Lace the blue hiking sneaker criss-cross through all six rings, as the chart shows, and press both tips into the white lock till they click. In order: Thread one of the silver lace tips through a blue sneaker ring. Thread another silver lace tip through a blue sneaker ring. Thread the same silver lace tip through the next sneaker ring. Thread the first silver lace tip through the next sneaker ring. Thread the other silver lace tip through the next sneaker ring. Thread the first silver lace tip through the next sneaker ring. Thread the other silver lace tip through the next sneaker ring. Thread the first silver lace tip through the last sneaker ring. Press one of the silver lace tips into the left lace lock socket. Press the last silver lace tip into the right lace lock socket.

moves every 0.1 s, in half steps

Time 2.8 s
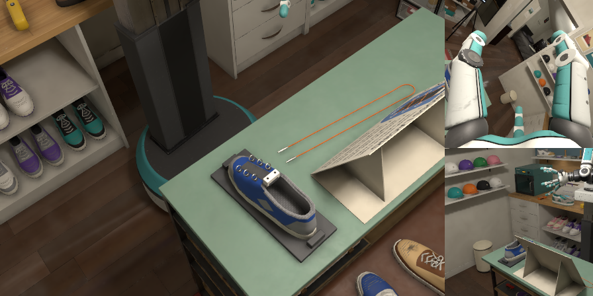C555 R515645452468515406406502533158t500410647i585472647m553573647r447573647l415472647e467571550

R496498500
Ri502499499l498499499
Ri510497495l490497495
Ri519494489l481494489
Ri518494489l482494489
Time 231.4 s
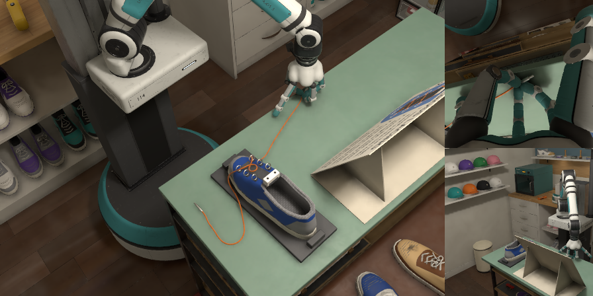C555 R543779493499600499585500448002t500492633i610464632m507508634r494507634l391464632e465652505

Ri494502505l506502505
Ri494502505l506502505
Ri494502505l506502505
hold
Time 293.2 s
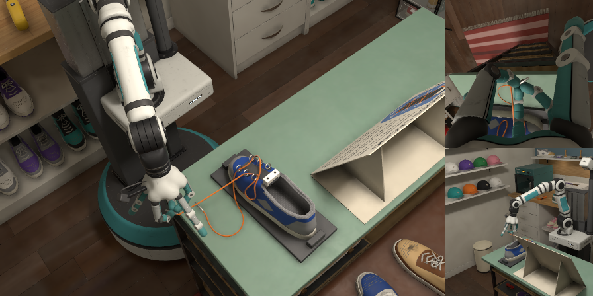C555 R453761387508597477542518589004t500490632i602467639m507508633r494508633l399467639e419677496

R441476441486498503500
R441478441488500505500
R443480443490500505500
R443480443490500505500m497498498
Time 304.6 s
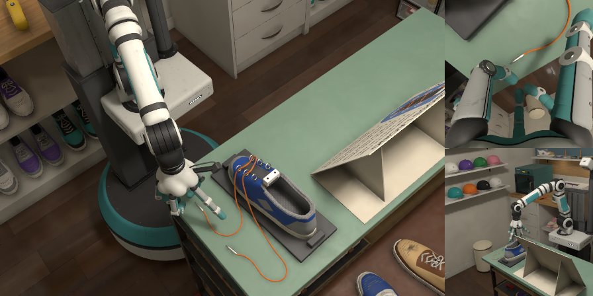C555 R458768399505600493425499434018t500483632i609465633m510514632r490514632l387463629e420677495

R498498500
hold
R500500500
R506504500502500500500
R512510499504500502500
R526522497506502504500
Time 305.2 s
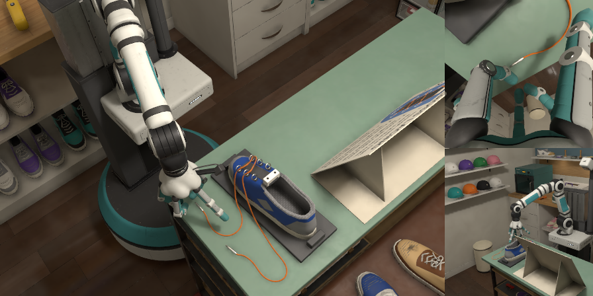C555 R460770399504600495425499434018t500483632i609465633m510514632r490514632l387463629e421678494

R536532494506502506500
R532534494506502506500
R524528497504502504500
R510524499502502502500
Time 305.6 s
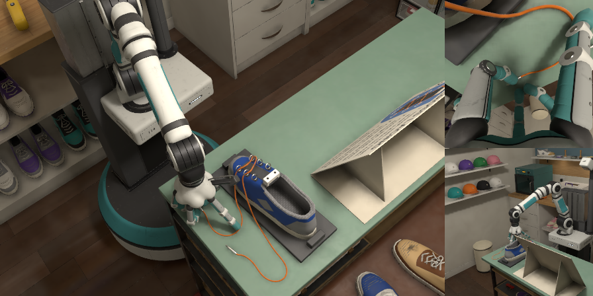C555 R467777398499600500424499435018t500483632i609465633m510514632r490514632l387463629e426680486

R502518500
R498512500
R498506502
Ri504498496
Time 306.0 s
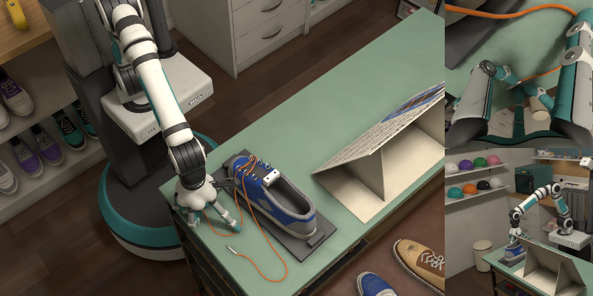C555 R467779398500600499424499435018t500483632i610465632m510514632r490514632l387463629e427681485

Ri505498495
Rt500501500i503498496m499499500r500499500
Rt500505500i502499498m497496500r502496500
R500500500
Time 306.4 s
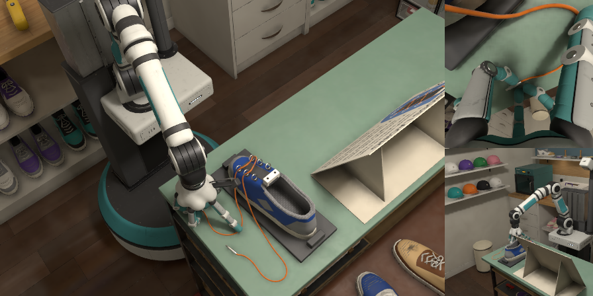C555 R467780398500600499424499435013t500486632i611464631m508512633r491512632l387463629e427681485

Rt500505500m497496500r503496500
Rt500505500m497496500r503496500
Rt500505500m497496500r503496500
Rt500505500m497496500r503496500
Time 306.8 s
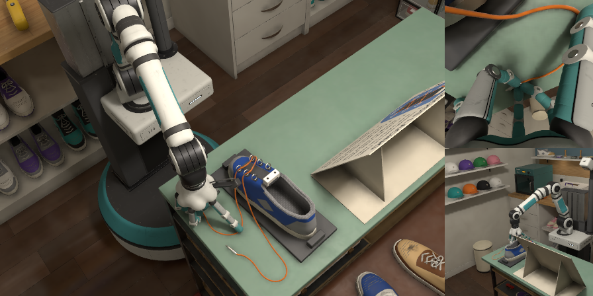C555 R467779398500600499424499435004t500491633i612464630m506508633r493509633l387463629e427681485

Rt500501499m499499499r501499499
Rt500503497i499500500m497497497r503497497l502501502
Rt500505496i496501503m496496496r504496496l505502505
Ri494502505l507502506
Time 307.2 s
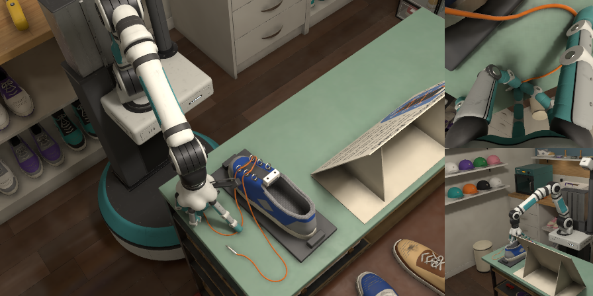C555 R467779398500600499424499435003t500492633i609464632m506508633r493508633l390464632e427681485

Ri494502505l507502506
R496502502i494502505l506502505
Rt500504497l506502505
hold
R496502502
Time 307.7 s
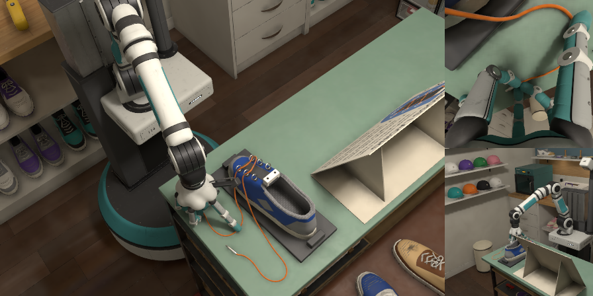C555 R467779398501600499424500435003t500492633i607465634m506508633r493508633l393465635e427681485

R494498502
R494490502
R492478504
R490468507
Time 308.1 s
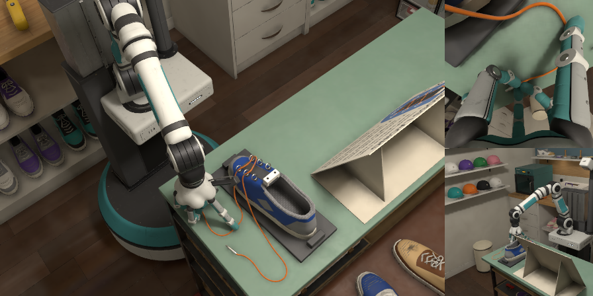C555 R466777398500600499424500435003t500492633i602467639m506508633r493508633l398467638e426680486

R490470505i500500499
R492478502
hold
hold
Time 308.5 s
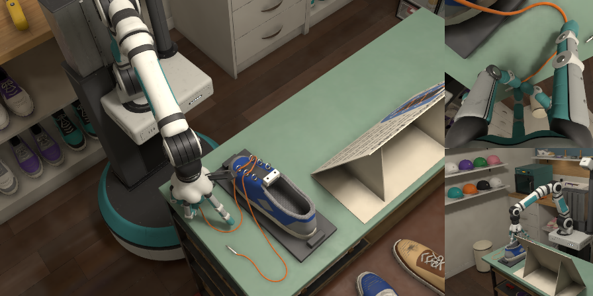C555 R465772399500600499424499435003t500492633i598468641m506508633r493508633l398467639e425679488

hold
R498480494494502498500
R497458484486504495500
R497428472475506489500
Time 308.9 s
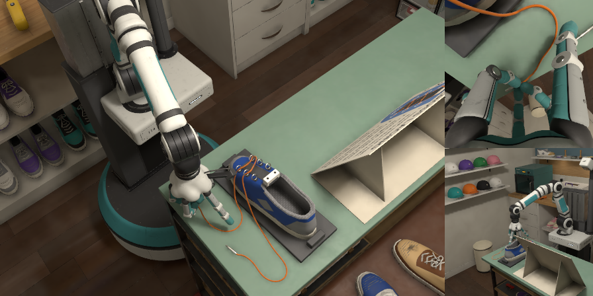C555 R465768397501600494423497437003t500492633i597468642m506508633r493508633l398467639e424679490

R496406462469510486500
R494392456463512484500
R496390452461512482500
R498392454463512482500
